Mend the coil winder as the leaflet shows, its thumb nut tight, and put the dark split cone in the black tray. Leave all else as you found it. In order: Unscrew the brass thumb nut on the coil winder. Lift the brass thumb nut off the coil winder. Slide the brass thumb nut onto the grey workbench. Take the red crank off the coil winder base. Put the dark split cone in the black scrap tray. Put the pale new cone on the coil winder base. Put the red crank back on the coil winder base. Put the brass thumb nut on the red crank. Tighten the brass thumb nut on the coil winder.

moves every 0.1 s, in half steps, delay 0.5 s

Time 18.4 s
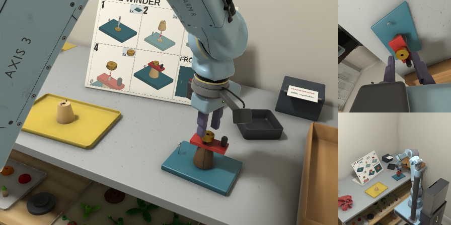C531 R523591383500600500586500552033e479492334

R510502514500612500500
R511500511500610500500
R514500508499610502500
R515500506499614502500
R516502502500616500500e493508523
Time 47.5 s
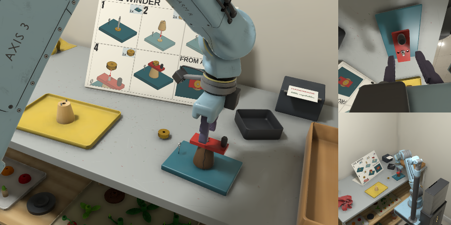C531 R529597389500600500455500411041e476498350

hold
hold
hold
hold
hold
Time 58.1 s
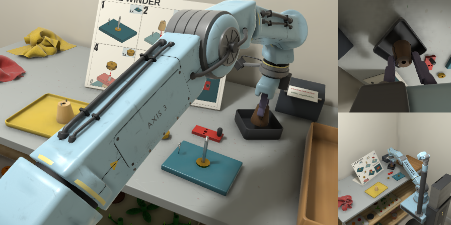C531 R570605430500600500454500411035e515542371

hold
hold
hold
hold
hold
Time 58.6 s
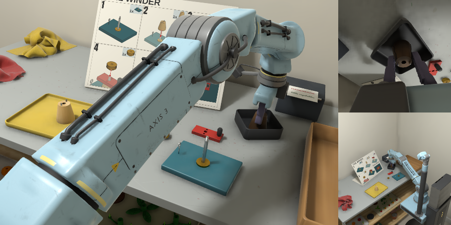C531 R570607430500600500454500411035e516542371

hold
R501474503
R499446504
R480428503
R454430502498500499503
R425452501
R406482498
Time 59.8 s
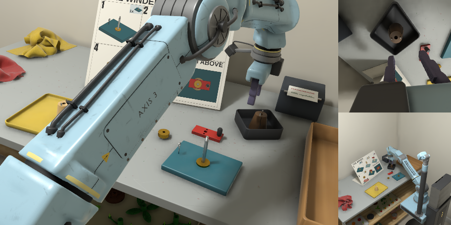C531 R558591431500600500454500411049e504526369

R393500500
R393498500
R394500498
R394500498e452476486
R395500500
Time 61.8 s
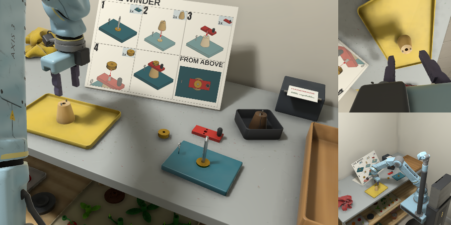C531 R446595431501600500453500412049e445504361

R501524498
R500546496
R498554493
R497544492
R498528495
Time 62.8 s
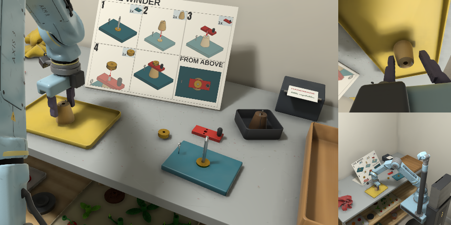C531 R444609430500600500454500411049e444508365

R500500500500500500460
hold
hold
hold
hold
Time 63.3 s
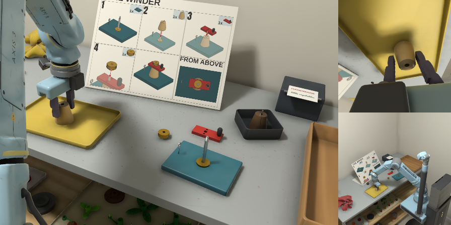C531 R444609429500600500454500411038e443508365

R500480500
R502458501
R507430498
R517412494
R537408482
R558422473500502500500
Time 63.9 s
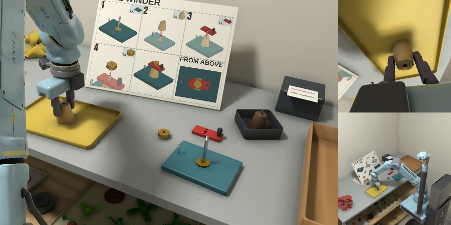C531 R444608429500600500454500411037e444507364

R575448467500504500500
R588470461498504499500
R596488457498504499500
R596496455500504500500
R596500457500506500500
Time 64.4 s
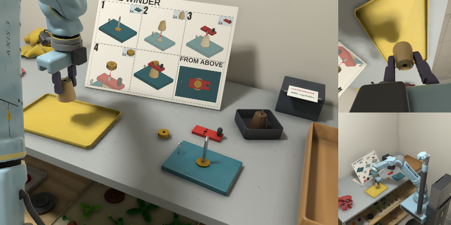C531 R450588427500600500453500411037e448497353

R596500455
R596500457500504500500
R596500455500504500500
R598500456500506500500
R596500455
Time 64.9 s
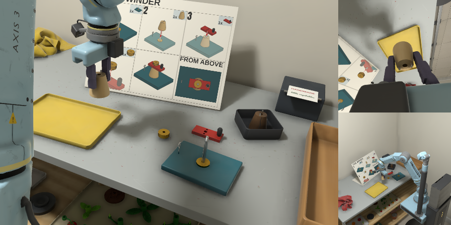C531 R477582414500600500449500414037e459491345

R596500457498504499500
R596500455498506499500
R596500455
R591502458500504500500
R565512471
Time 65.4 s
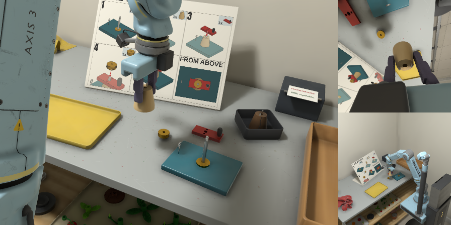C531 R501582403500600500446500416037e469489341

R539520483501502498500
R515514493
hold
R500500500
R500500500
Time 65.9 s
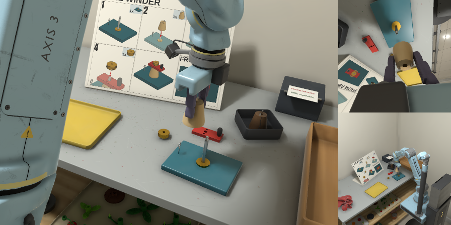C531 R527583390499600500443499418037e479491340

hold
hold
hold
R503510499500506500500
R503518499500512500500
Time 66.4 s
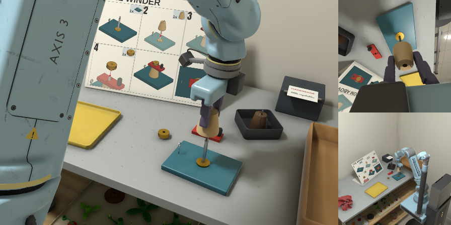C531 R529585389500600500443500418037e480491340

R503522499
R501522498500504500500
R500522500
R500524500
R500532500e515510510
R500544500
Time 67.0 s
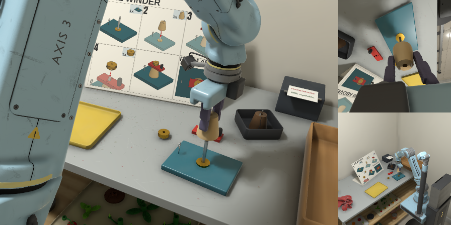C531 R530588389500600500438500421037e480492342

R500550500
R500550500
R501538498
R499526497
R500510500
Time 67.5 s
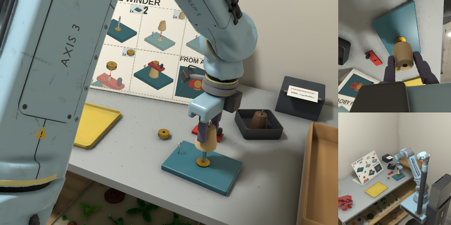C531 R530597389500600500438500422037e483495345

R500504500
hold
hold
R500502500500500500510
hold
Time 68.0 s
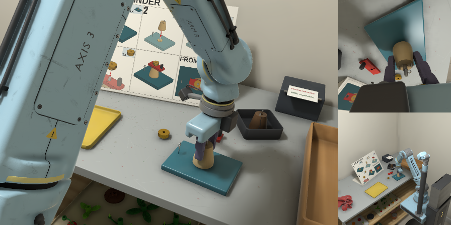C531 R530605389500600500438500422037e486498349

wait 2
R500494500
R503480503
R503458503
R501438503
R502436518500496500500
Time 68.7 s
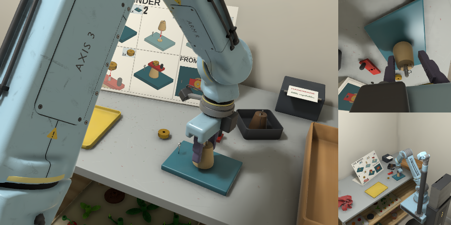C531 R530605389501600500438500422047e486498350

R506448547500492500500
R508470574499488502494
R509488589499486502500
R511504594500484500500
R510516596501484498500
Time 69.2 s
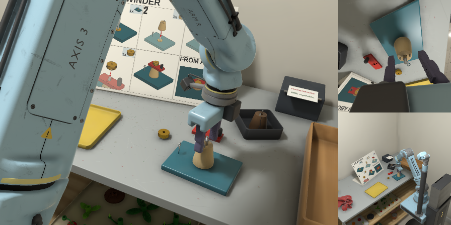C531 R530595390500600500438500422047e483494345

R510536581500486500500
R507564560502490501500
R504570534
R501556513
R501534503
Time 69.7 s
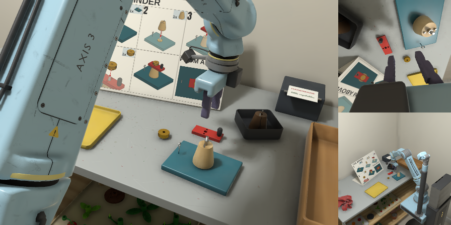C531 R533590411500600500448500414041e486504358

hold
hold
R501500498
hold
R500500500
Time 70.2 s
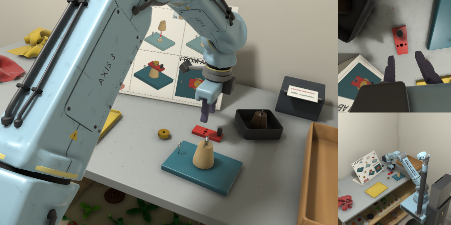C531 R534605423500600500454500411041e490515367

hold
hold
hold
R500520500
R498542499
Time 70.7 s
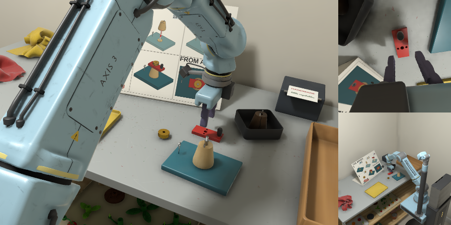C531 R534605423500600500453500411041e490515367

R497550497
R497542492
R498524495
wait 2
R500500500500498500460
hold
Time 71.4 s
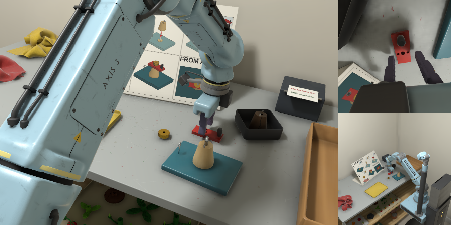C531 R534614422500600500453500411041e492518369

hold
hold
hold
hold
hold
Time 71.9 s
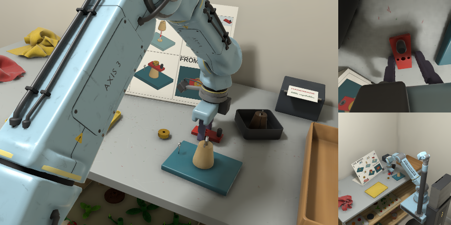C531 R534615422500600500454500411035e492518369

hold
R500486500
R500470500
R500446500
R501426498
R498410484
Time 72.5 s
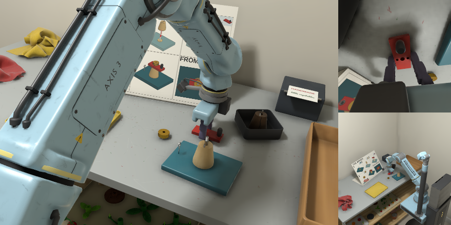C531 R534615422500600500454500411031e492518369

R495410464
R492438433
R486470409
R484490397
R484500397498500499500
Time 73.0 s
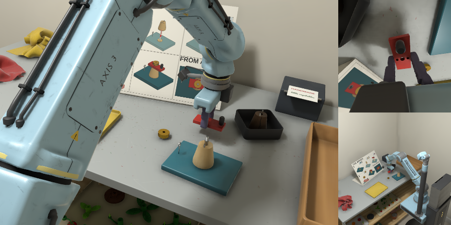C531 R534602421500600500454500411031e489511364

R489504417
R492502443
R495502473
hold
hold
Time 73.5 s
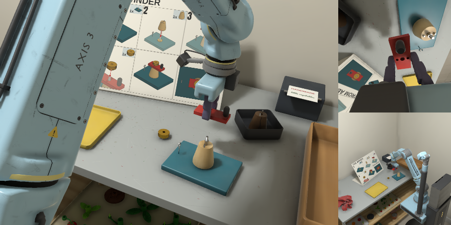C531 R530591399500600501454501411031e483495347

hold
hold
hold
hold
R500508500
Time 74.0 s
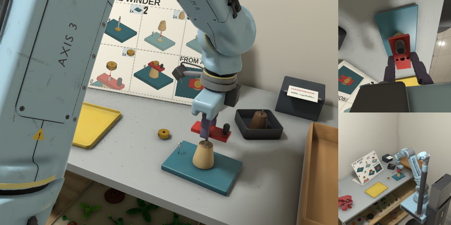C531 R528591389500600500454500411031e482493342

R499516502
R499524502
R500524500
R500520500
R500514500
hold
R500502500
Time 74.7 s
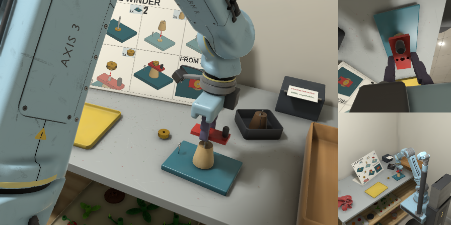C531 R528594389500600500454500411031e483494344

hold
hold
R500506500
R500512500
hold
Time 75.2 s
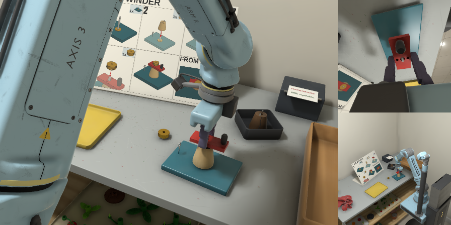C531 R528598389500600500454500411031e484495345

hold
hold
R500502500500500500510
hold
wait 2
R500484500
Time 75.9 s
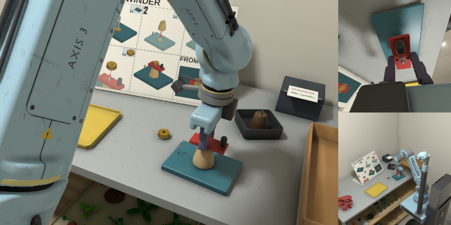C531 R528599389500600500454500411031e484495346

R502458505
R492448516500482500500
R469460535500448500500
R449478549500420500494
R441490554500402500500
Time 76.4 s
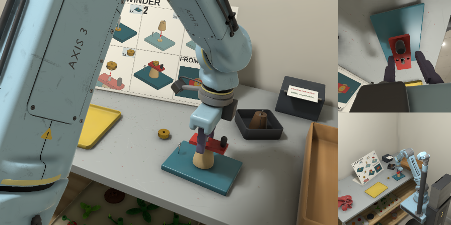C531 R528599389500600500454500411042e484495345

R438498556500394500500
R438500556500394500500
R440506552500394500500
R441512548500394500500
R451534539502408501500
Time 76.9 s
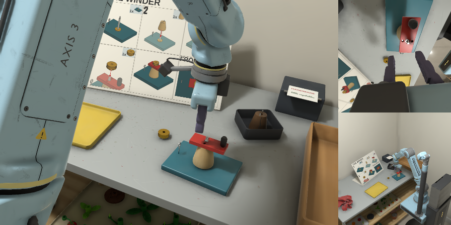C531 R519589399500600500507500400036e481493343

R467566526502436501500e523530535
R484576513500464500500
R493564506
R497536501
hold
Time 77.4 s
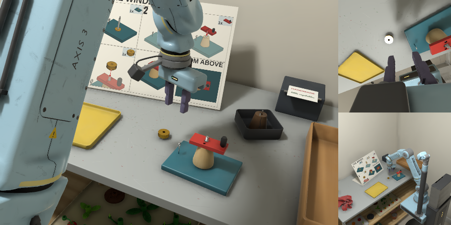C531 R505591412500600500583499444036e482497349

R501502498
hold
hold
hold
R500518500
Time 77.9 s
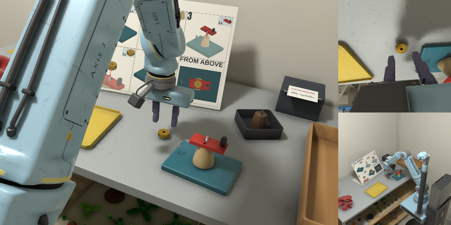C531 R501606415500600500594500465036e486502355

R501536503
R504542501
R504536500
R503520497
R503506499
hold
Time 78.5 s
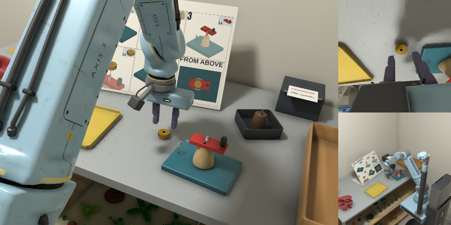C531 R502609414500600500593500464036e486504357

R500500500500500500464
hold
hold
hold
hold
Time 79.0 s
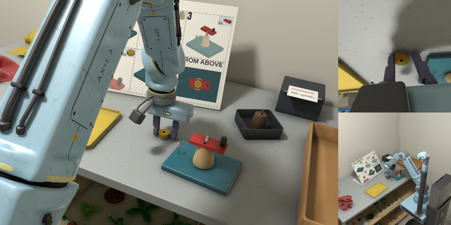C531 R502615414500600500593500464036e488506359

hold
hold
hold
R500486500
R500468500
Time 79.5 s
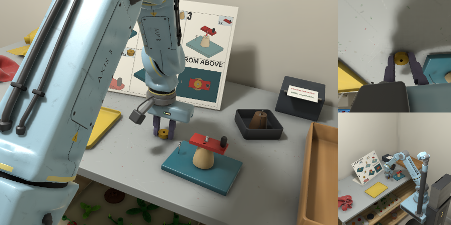C531 R502615414500600500593500464026e488506359

R500442500
R502420501500496500500
R505408493500486500500
R508410484500470500500
R518436469500444500500
R528464455500420500500
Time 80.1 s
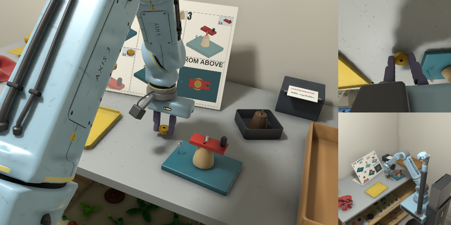C531 R502606414500600500593500465026e486503356

R535484449500408500500
R537494448500404500500
R539498449500404500500
R538500450500406500500
R539500453500408500500
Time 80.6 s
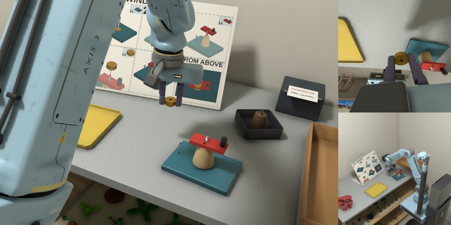C531 R506589408500600500600500505026e487494342

R541500454500408500500
R541498456500408500500
R542498458500408500500
R540500464500416500500
R530502473500438500500
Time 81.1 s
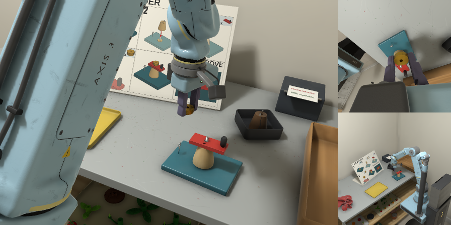C531 R518588393500600500551500586026e495491330

R517500483500462500500
R507500494500482500500
hold
hold
R500498500500500500500
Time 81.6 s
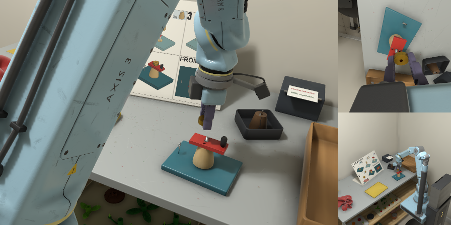C531 R527588383500600500484500599026e501491321

hold
R500500500
hold
hold
R500516500
R502532501
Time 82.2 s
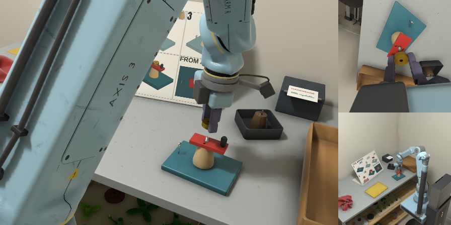C531 R528588382500600500476500597026e502491320

R502530501
R503520499
R501514498
R500512500
hold
R500502500
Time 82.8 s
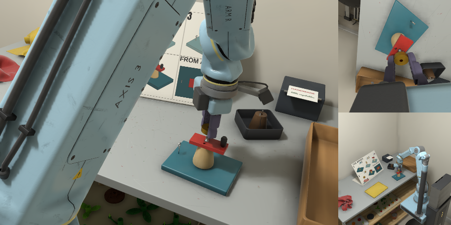C531 R528593382500600500476500597026e504493322

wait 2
R498502499500522500500
R494502500500548500500
R491502501500576500500
R489504502500598500500
R488504504500608500500
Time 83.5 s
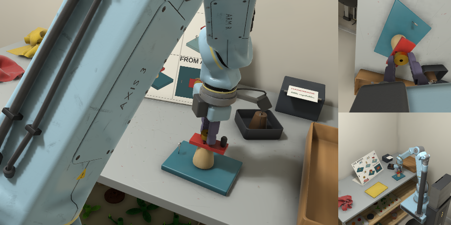C531 R528595382500600500476500597026e505494323

R489504506499610502500
R490504509499612502500
R492504510500612500500
R494504510500610500500
R496504511499610502500
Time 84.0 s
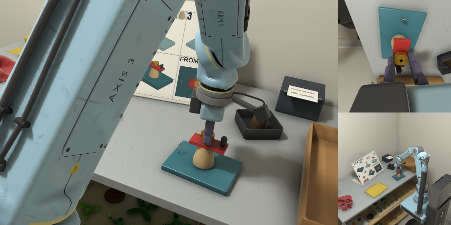C531 R526595382500600500538500592026e499492327

R498504512499612502500
R502504511499610502500
R504504512499614502500
R506504511499616502500
R507504509499616502500
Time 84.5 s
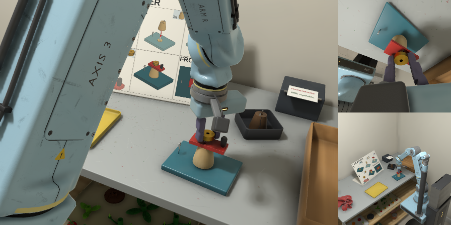C531 R524595385500600500600500502026e492491332

R510504506499616502500
R511506504499616502500e490508522
R512506502500618500500
R511506498500618500500
R512506496500618500500
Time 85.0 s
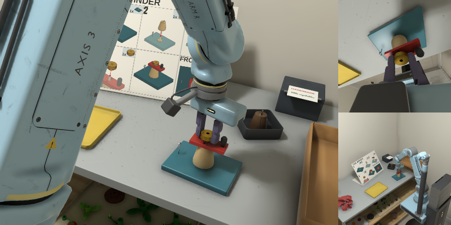C531 R525595388501600500559500419026e486492339

R511506494500618500500
R510506491500618500500
R506506490500616500500
R504506489500616500500
R502506488500604500500
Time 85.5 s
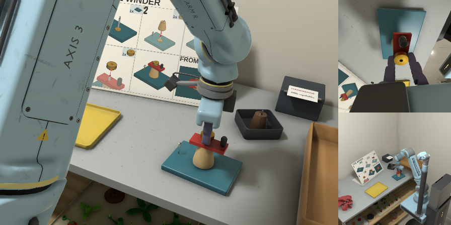C531 R528595389501600500455500410026e482494345

R499506491500578500500
R500506496500548500500
R499506497500520500500
R500506500
hold
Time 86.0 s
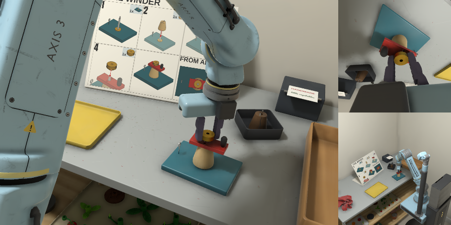C531 R530595386500600500400500506026e475496351

hold
R500506500500500500510
R500506500500500500507
hold
hold
R502496501500490500500
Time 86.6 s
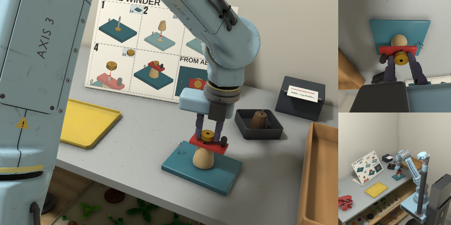C531 R530595385500600500404500527026e473497352

R504490501500470500500
R504482506500442500500
R502478511500410500500
R499480515500390500500
R494486515500384500500
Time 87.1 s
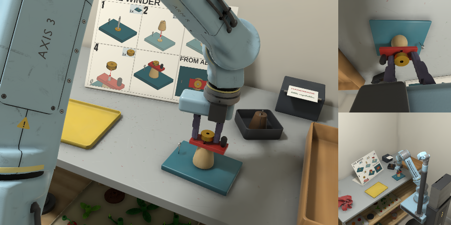C531 R530596385500600500402500521033e473497352

R490494515500384500500
R487498512500384500500
R485500507500384500500
R484500502500384500500
R485500501500384500500
